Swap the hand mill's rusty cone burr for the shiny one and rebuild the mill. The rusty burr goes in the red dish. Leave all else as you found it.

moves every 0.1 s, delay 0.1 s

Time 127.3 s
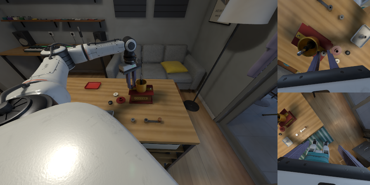C542 R563521274500600500569500427128e573470201 L488599375500600500413500450030e422536339 E547542

L500500500500559500500
L500500500500560500500
L500500500500560500500
L500500500500555500470
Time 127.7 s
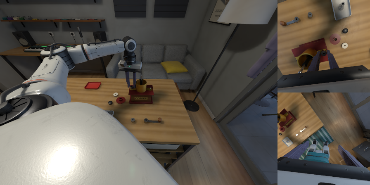C542 R563521274500600500569500427128e573470201 L488599376500600500407500537030e422537339 E547542

Re500501500 L500500500500534500500e500497500
L500500500500512500500
hold
hold
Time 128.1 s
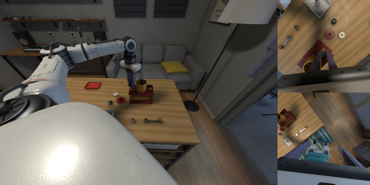C542 R563521274500600500569500427128e573470201 L488599376500600500423500563024e422536339 E547542

hold
L500499500500475500500
L500499500500450500500
L500499500500441500500
L500499500500441500500
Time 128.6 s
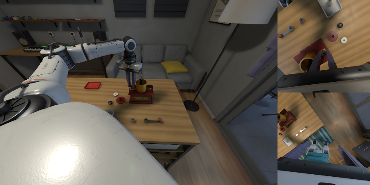C542 R563521274500600500569500427128e573470201 L488599375500600500402500521024e422536339 E547542

L500499500500441500500
L500499500500441500500e500497499
L500499500500441500500
L500499500500441500500
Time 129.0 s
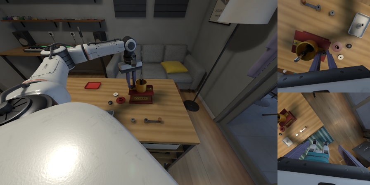C542 R563521274500600500569500428128e573470201 L488600375500600500423500437024e422536339 E547542

L500499500500441500500
L500499500500440500500
L500499500500440500500
Re500501500 L500499500500441500500e501497500
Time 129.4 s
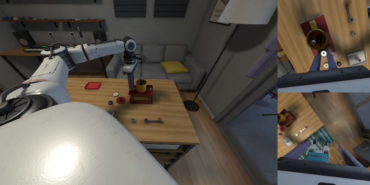C542 R563521274500600500569500427128e573470201 L488600375500600500502500400024e422537339 E547542

L500499500500441500500
L500499500500441500500
L500499500500441500500
L500499500500441500500
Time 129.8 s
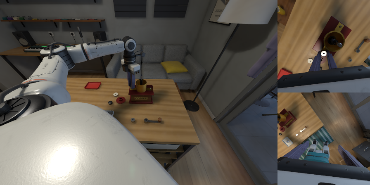C542 R563521274500600500569500427128e573470201 L488599375500600500579500438024e422536339 E547542

L500499500500441500500
L500499500500441500500e501497500
L500499500500440500500
L500499500500440500500
